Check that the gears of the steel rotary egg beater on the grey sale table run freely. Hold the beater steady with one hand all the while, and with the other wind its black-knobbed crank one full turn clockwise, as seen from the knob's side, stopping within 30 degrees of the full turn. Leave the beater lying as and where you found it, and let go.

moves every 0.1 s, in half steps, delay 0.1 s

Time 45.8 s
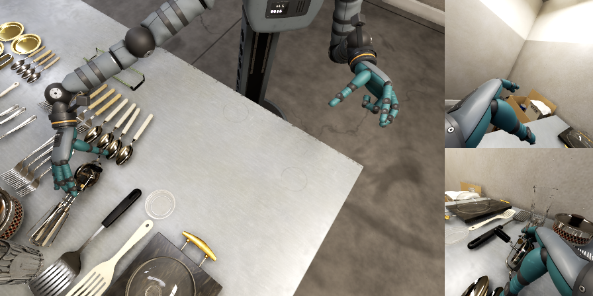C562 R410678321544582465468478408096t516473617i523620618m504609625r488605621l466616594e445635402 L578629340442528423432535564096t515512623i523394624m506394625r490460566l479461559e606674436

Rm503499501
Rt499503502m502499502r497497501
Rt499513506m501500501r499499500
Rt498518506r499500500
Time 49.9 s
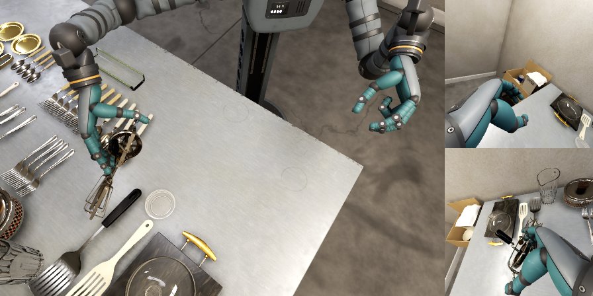C562 R452629318576558471440545434096t510487621i523620618m503606626r487604622l466617593e435617413 L575617328428556459451500587034t515478624i524429625m506429625r490459566l478461560e613651397

R572466478516516478500e531520436 L500484486516508500500
R580464477515516476500 L500482484516508500500
R580468481515516474500 L498482486516508500500
R583472482517518474500 L496482486516508500500e507452477
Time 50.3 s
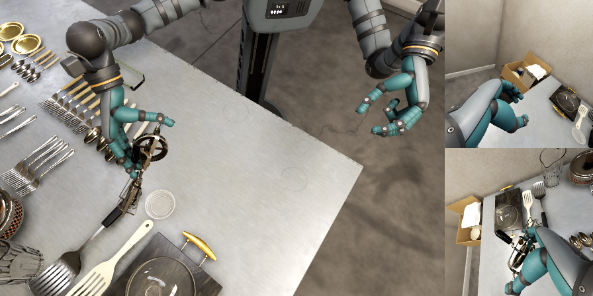C562 R468622313582548468443563448096t510487621i523620618m503606626r487604622l466617593e441621400 L574613325426561472456489589034t515478624i524429625m506429625r490459566l478461560e613642390

R583476484517518474500 L496482486516510500500e518448482
R585480488517516474500 L500484486516508500500
R587484490517516474500 L500484486516508500500
R587486490517518476500 L496484484516510500500e498450482
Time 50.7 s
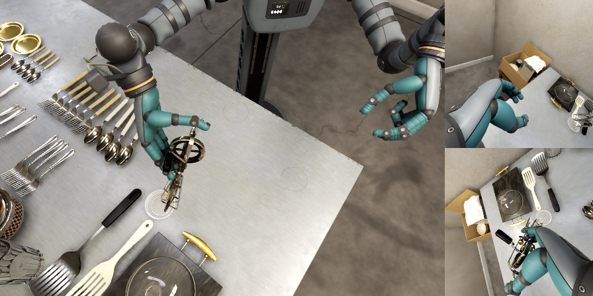C562 R487617308586536463451580465096t510487621i523620618m503606626r487604622l466617593e449622389 L573610321425564485462477590034t515478624i524429625m506429625r490459566l478461560e615632386

R590490494517518476500 L496484484516508500500e504444485
R590494498517518474500 L500484486514506498500e499450488
R589494500517516474500 L501486490512506499500e499456492
R585498500517516476500 L499490494510506501500e497466494
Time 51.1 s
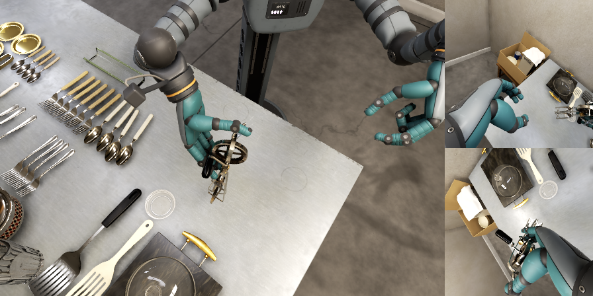C562 R507616306586525455464592483096t510487621i523620618m503606626r487604622l466617593e457624381 L572607318424565498468466589034t515478624i524429625m506429625r490459566l478461560e615620382

R583502502517518476500 L500494498e500478496
R579504507517516476500 L500496502502500500500
R578506509517516476500 L502498502
R576510509517516476500e551528484
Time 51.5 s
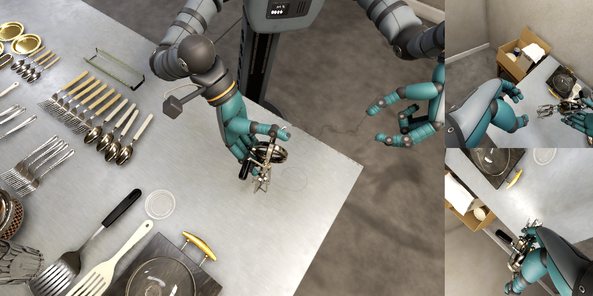C562 R525616306583515447481598499096t510487621i523620618m503606626r487604622l466617593e466627376 L572606317424565502470462588034t515478624i524429625m506429625r490459566l478461560e615615382

R574510512515514476500e583550482
R566510512514514478500e621566486
R560512511514514480500e638560496
R560514513516514480500e638544510
